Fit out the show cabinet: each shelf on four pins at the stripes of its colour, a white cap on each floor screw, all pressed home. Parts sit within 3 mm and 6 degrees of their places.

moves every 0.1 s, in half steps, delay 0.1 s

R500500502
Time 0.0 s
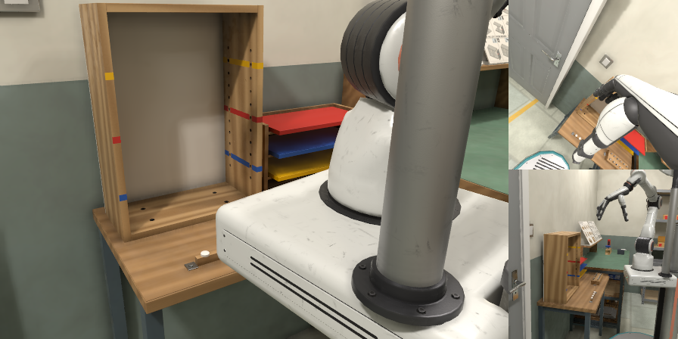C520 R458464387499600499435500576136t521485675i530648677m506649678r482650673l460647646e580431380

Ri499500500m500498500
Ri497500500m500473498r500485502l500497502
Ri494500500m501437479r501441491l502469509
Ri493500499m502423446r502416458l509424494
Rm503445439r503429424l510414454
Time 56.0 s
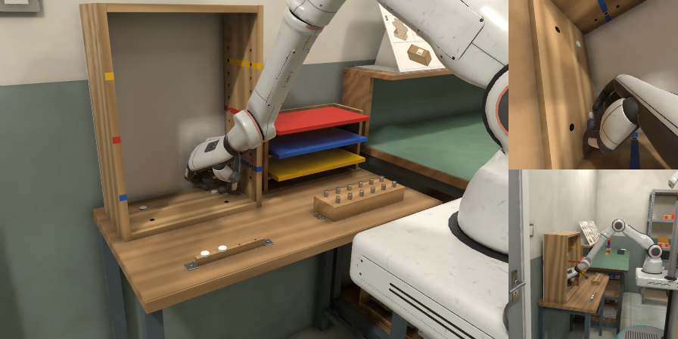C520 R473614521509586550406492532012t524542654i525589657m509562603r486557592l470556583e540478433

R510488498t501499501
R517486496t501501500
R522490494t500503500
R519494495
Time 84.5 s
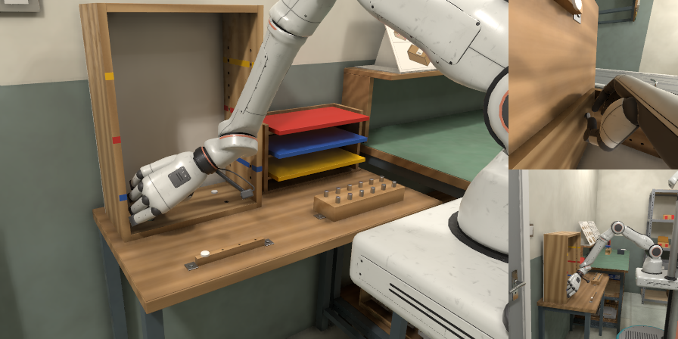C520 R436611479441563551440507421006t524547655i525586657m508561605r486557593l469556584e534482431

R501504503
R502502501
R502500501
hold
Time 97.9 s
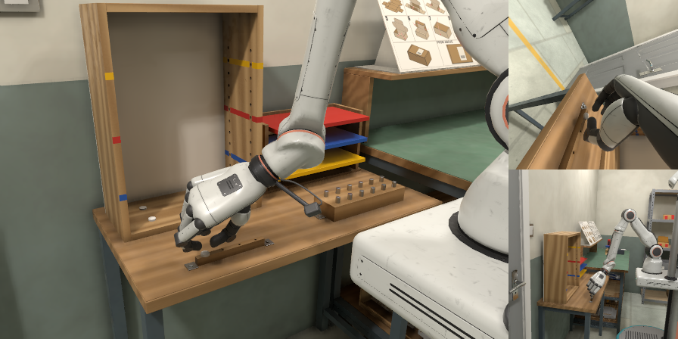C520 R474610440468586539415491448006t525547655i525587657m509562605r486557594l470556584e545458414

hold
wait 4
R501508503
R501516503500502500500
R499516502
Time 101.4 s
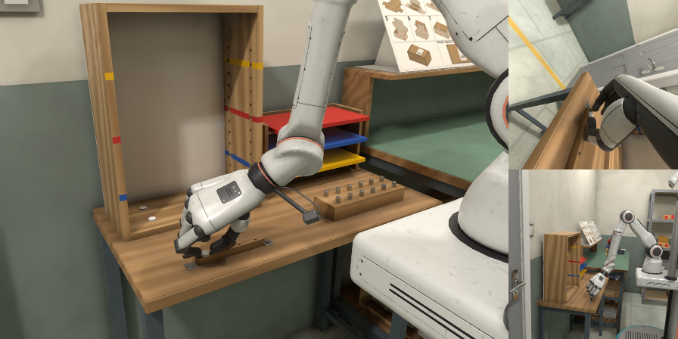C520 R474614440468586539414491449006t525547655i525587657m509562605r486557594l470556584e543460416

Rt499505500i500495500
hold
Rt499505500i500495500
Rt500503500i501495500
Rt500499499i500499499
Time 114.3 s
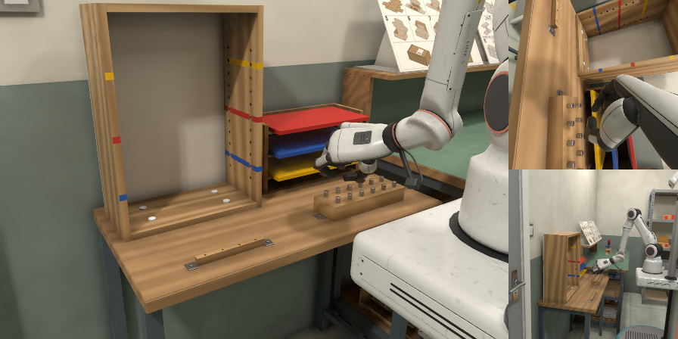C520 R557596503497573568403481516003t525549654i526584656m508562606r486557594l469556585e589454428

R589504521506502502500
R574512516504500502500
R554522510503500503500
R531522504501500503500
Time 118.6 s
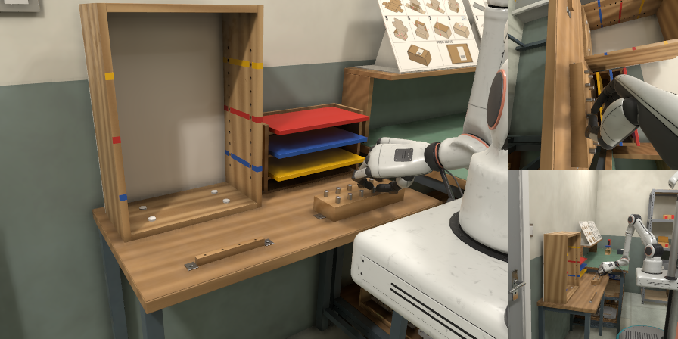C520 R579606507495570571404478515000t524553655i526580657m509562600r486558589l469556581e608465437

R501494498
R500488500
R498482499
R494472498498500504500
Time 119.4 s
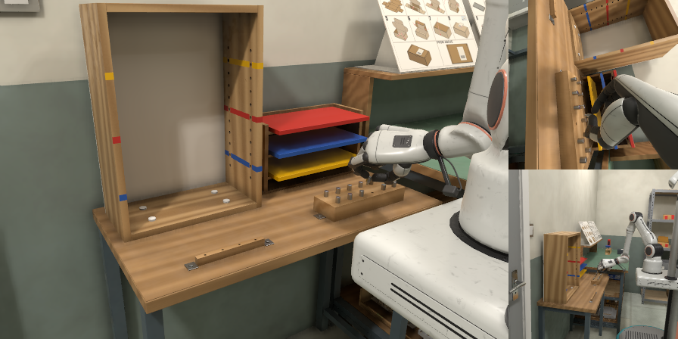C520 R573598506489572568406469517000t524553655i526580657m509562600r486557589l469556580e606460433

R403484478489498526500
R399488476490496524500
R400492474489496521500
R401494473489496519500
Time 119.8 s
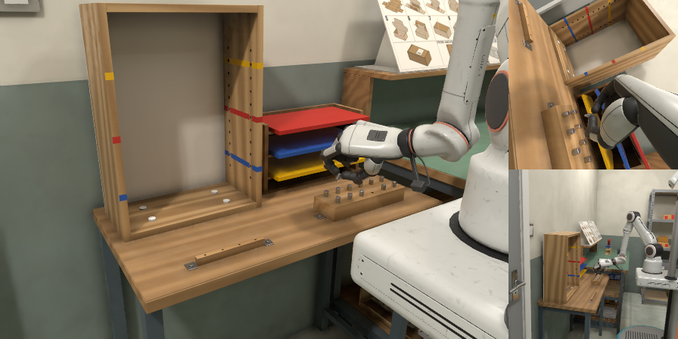C520 R552595501475575561413455521000t524553655i526580657m509562600r486557589l469556580e597459434

R400496475491496520500
R400498475491496520500
R400498475489496519500
R398498474489496519500
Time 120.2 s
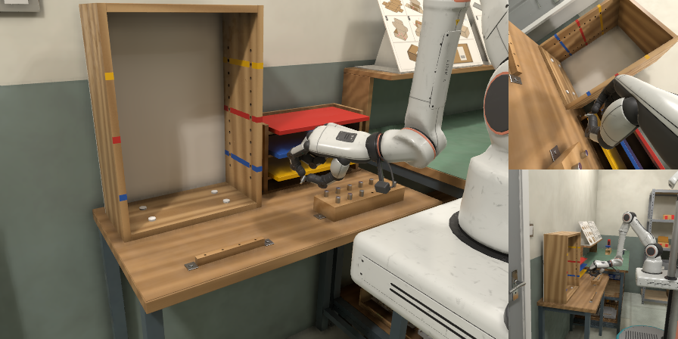C520 R529594495463576554420445523000t524553655i526580657m509562600r486557589l469556580e585461437

R399498476489496519500
R401500477489496519500
R400500479489496521500
R399500481489498521500
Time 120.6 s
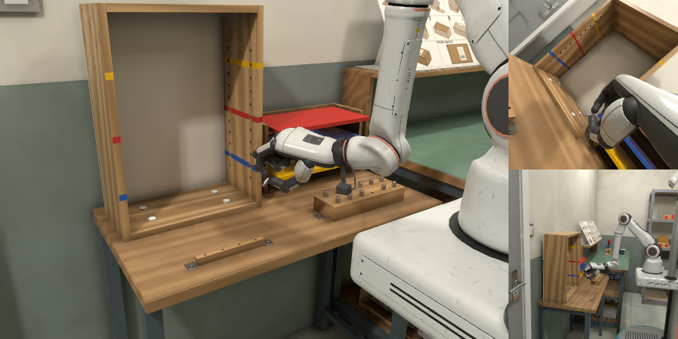C520 R506594490452575546427437526000t524553655i526580657m509562600r486557589l469556580e571465438

R399500483491498522500
R398498489491498522500
R396500494488498523500
R398500504487500525500
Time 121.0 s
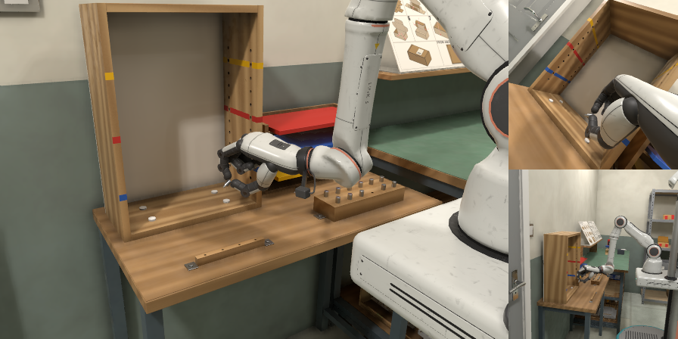C520 R482594487440570538437429531000t524553655i526580657m509562600r486558589l469556580e556471438

R399500511487500525500
R399498518486500527500
R399498522484502528500
R399500527483502530500
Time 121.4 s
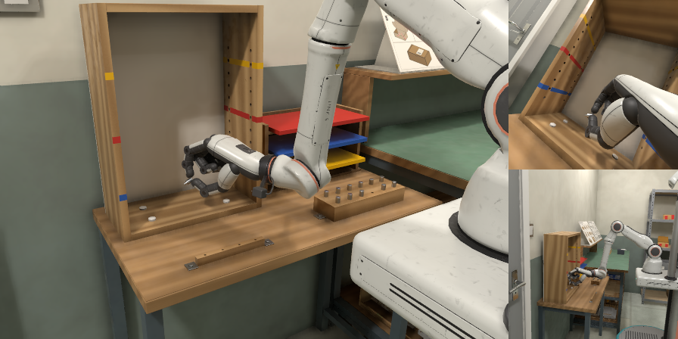C520 R459593489427561530451422540000t524553655i526580657m509562600r486557589l469556580e543481438

R401498527482504532500
R408500526481504533500
R414500522483504534500
R428502517484504532500
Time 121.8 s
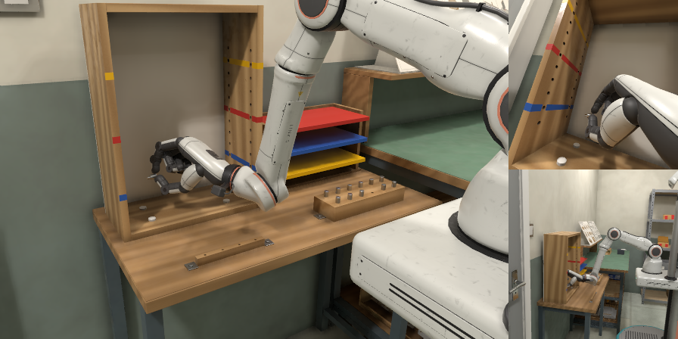C520 R437593494415546523471420552000t524553655i526580657m509562600r486558589l469556580e532495437

R441502510484502528500
R460502502486502522500
R473502497490502518500
R485500496496502509500
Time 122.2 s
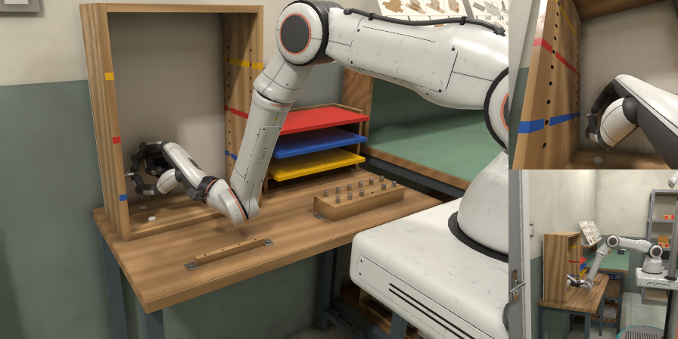C520 R424592495407532519486422561000t524553655i526580657m509562600r486558589l469556580e525508435

R490498493498502504500
R495496496
R499500497
hold
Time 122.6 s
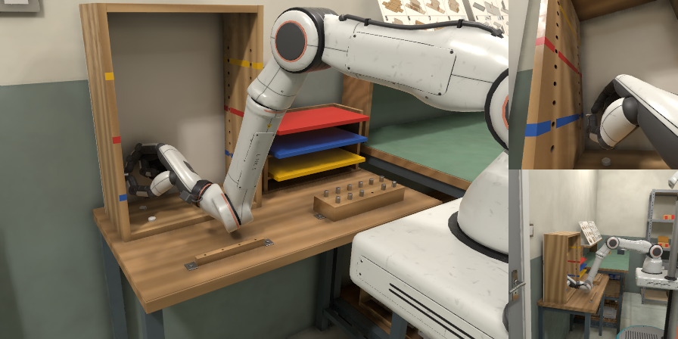C520 R422592495406529519489423563000t524553655i526580657m509562600r486558589l469556580e523511434

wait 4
R504496500
hold
R504496502
hold
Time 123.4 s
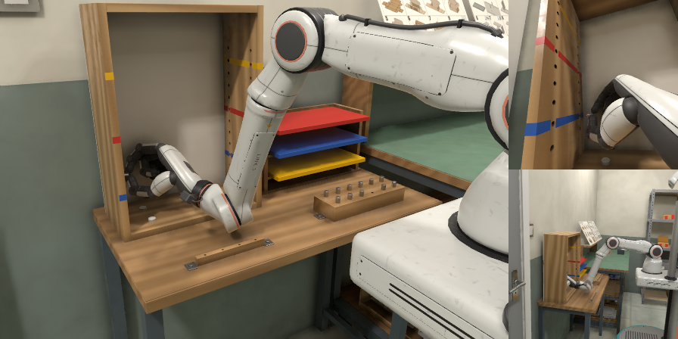C520 R422592495406529519489423563000t524553655i526580657m509562600r486558589l469556580e523511434

hold
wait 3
R515496504503500497500
R530494511506500492500
R544492510512498483500
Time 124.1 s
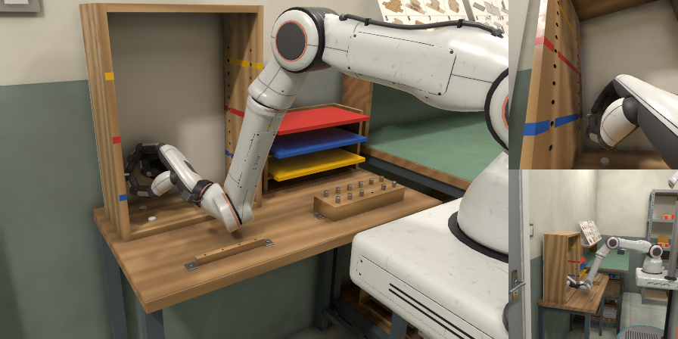C520 R423592495407530520488422562000t524553655i526580657m509562600r486558589l469556580e523510434

R552492501517496477500
R563494490521496472500
R574496484522496470500
R585496480522494470500
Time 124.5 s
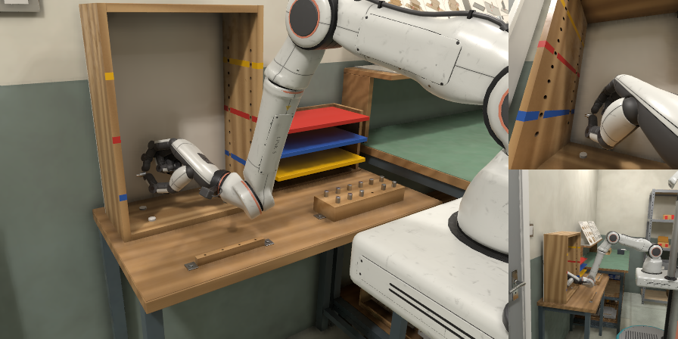C520 R434592496412543523474419552000t524553655i526580657m509562600r486558589l469556580e530500437

R591496476520494469500
R597498472520494469500
R601498472520494469500
R607500474520494469500
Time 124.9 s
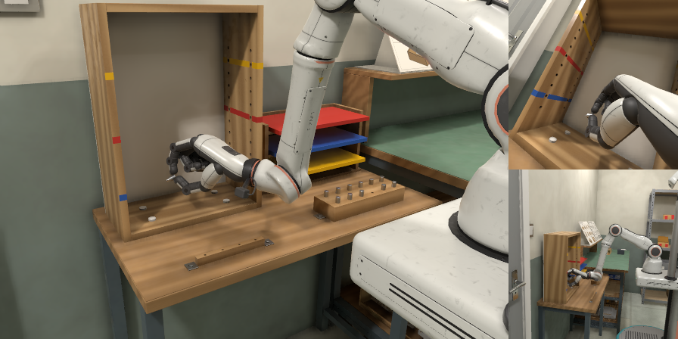C520 R454593491423558529454420538000t524553655i526580657m509562600r486558589l469556580e540486439

R605498478519494471500
R605498484517494475500
R605500493515496476500
R607500500514496478500
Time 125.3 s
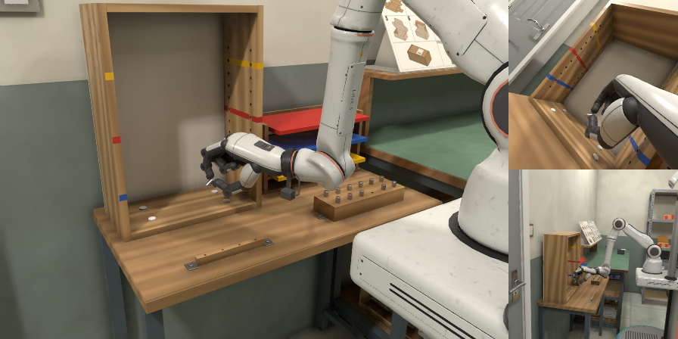C520 R478593487436568536437427525000t524553655i526580657m509562600r486558589l469556580e553474439

R605500508514498478500
R607498513514500478500
R606498517513500480500
R605498519513500480500
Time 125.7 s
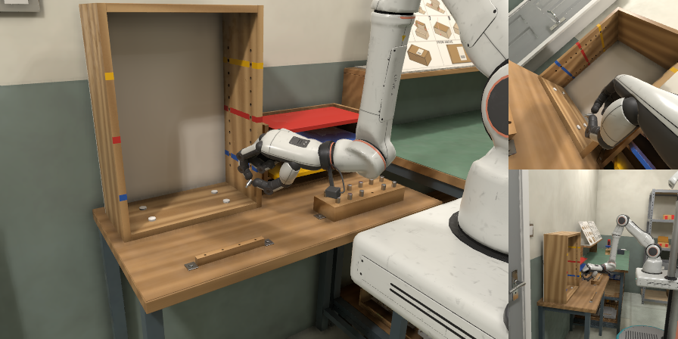C520 R501594488447573544425436517000t524553655i526580657m509562600r486558589l469556580e568467439

R604498521513500480500
R603498524513500480500
R605500525511502479500
R605498525512502477500
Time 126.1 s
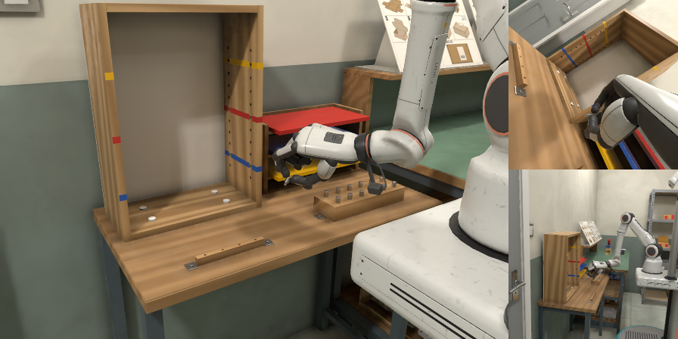C520 R524594493458574552417445510000t524553655i526580657m509562600r486558589l469556580e583462438

R605498525514500478500
R605500525514500478500
R605500525513502475500
R603502524513502475500
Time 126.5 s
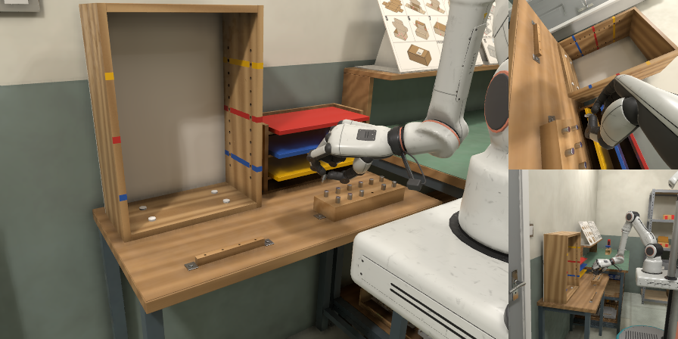C520 R548594499469574560409458505000t524553655i526580657m509562600r486558589l469556580e595459434

R601504524514500473500
R595510523514500471500
R581516519513498471500
R554520512511496474500
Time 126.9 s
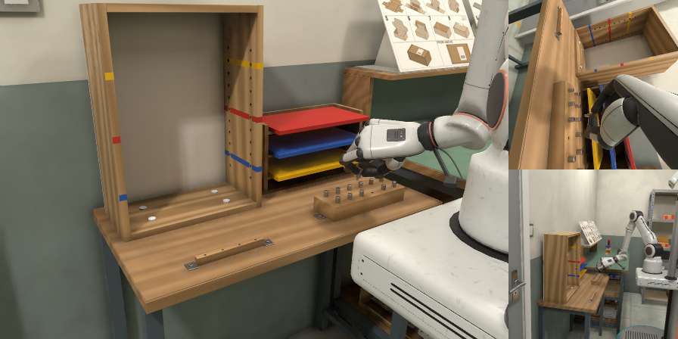C520 R570595504483571568403476501000t524553655i526580657m509562600r486558589l469556580e604458430

R530520506509496480500
R513516501503500488500
R503512499
R500508500
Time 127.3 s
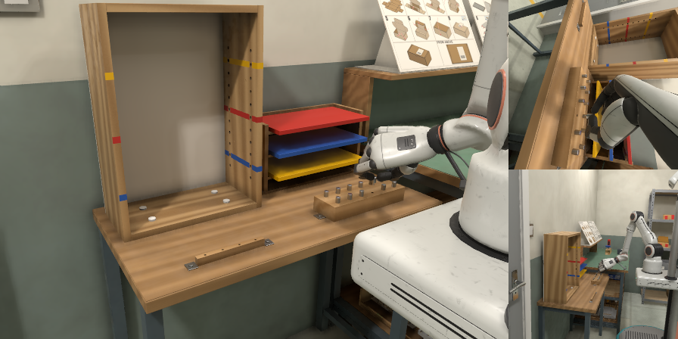C520 R578599506491569572401489497000t524553655i526580657m509562600r486558589l469556580e606459431

R500504500
hold
hold
hold
hold
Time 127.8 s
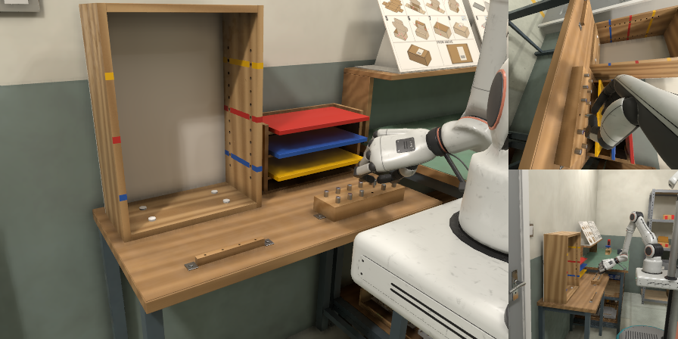C520 R578601507492569572401490498000t524553655i526580657m509562600r486558589l469556580e606459432

R496498498
hold
R497500497
R499500497
hold
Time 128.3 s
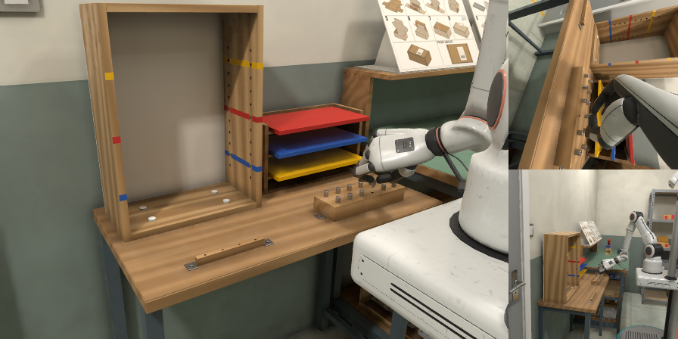C520 R578601506492569572401490498000t524553655i526580657m509562600r486558589l469556580e606459432

hold
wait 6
R503508499
R504516500
R503516499
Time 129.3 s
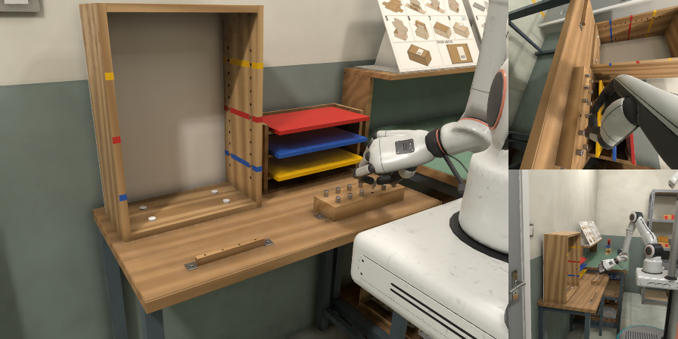C520 R578602506492569572401490498000t524553655i526580657m509562600r486558589l469556580e606460432

R501512498
R500506500
R500504500
hold
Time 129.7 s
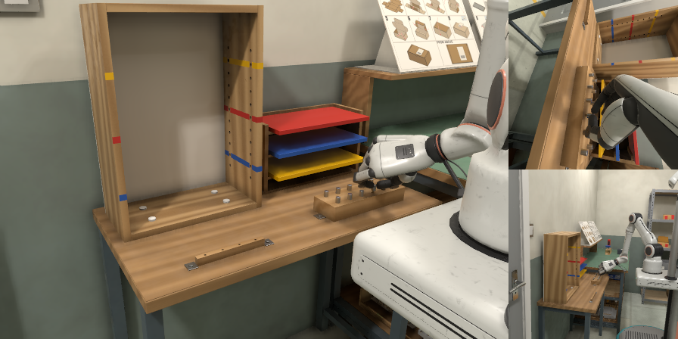C520 R579604507492569572401490498000t524553655i526580657m509562600r486558589l469556580e607462435

hold
hold
hold
hold
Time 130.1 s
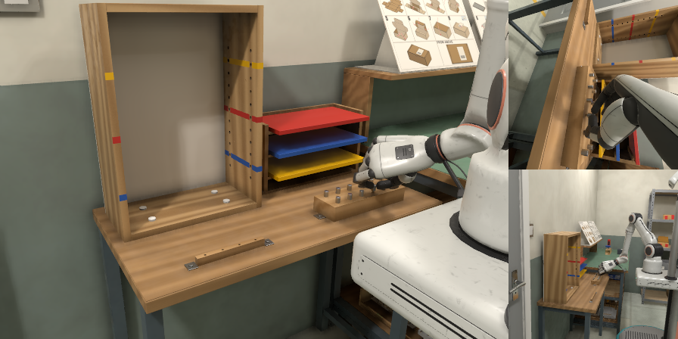C520 R579605507492569572401490498000t524553655i526580657m509562600r486558589l469556580e607462435

hold
hold
hold
R500500500
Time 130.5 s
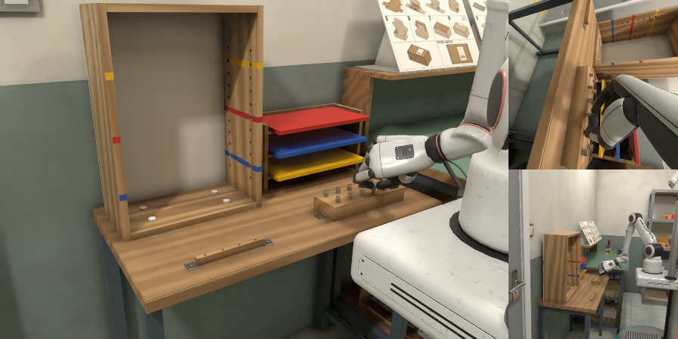C520 R579605507492569572401490498000t524553655i526580657m509562600r486558589l469556580e607462435

hold
R500502500
R501504498
hold
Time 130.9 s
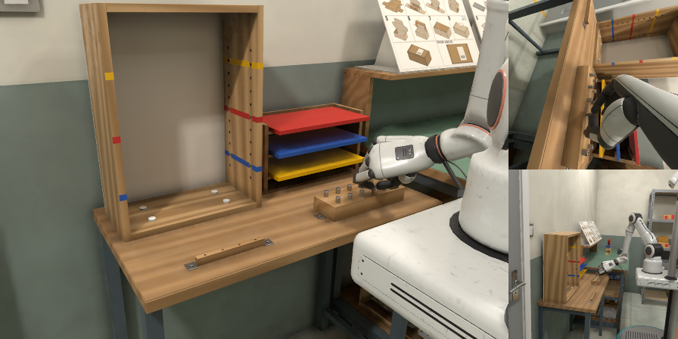C520 R579605507492569572401490498000t524553655i526580657m509562600r486558589l469556580e607463435

hold
hold
hold
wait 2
R500500500
